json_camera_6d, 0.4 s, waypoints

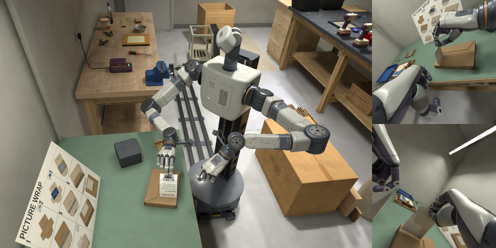R -77 222 1122, -8 96 -26, -2 -26 -96, 0, tips 15 42 124, 23 53 125, 7 52 125, -10 42 56, -22 41 51. L 92 242 1159, -14 76 63, 79 -30 54, 31, tips 16 -16 107, 16 -79 108, 6 -44 74, -10 -41 66, -21 -39 60. Camera 1900, 4 -77 -64
{"right": {"position": [-0.077, 0.222, 1.122], "rotation": [0.997, 0.074, -0.038, -0.017, -0.262, -0.965], "gripper": 0.000, "thumb": [0.015, 0.042, 0.124], "index": [0.023, 0.053, 0.125], "middle": [0.007, 0.052, 0.125], "ring": [-0.010, 0.042, 0.056], "little": [-0.022, 0.041, 0.051]}, "left": {"position": [0.092, 0.242, 1.159], "rotation": [-0.596, -0.572, 0.563, 0.790, -0.296, 0.536], "gripper": 0.031, "thumb": [0.016, -0.016, 0.107], "index": [0.016, -0.079, 0.108], "middle": [0.006, -0.044, 0.074], "ring": [-0.010, -0.041, 0.066], "little": [-0.021, -0.039, 0.060]}}

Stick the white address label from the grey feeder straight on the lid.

{"right": {"position": [-0.076, 0.222, 1.139], "rotation": [0.996, 0.075, -0.039, -0.018, -0.263, -0.965], "gripper": 0.000, "thumb": [0.016, 0.058, 0.118], "index": [0.022, 0.046, 0.122], "middle": [0.006, 0.046, 0.120], "ring": [-0.010, 0.043, 0.056], "little": [-0.021, 0.041, 0.052]}, "left": {"position": [0.072, 0.248, 1.158], "rotation": [-0.557, -0.624, 0.548, 0.819, -0.302, 0.489], "gripper": 0.031, "thumb": [0.016, -0.015, 0.105], "index": [0.016, -0.078, 0.108], "middle": [0.006, -0.044, 0.074], "ring": [-0.010, -0.041, 0.066], "little": [-0.021, -0.039, 0.060]}}
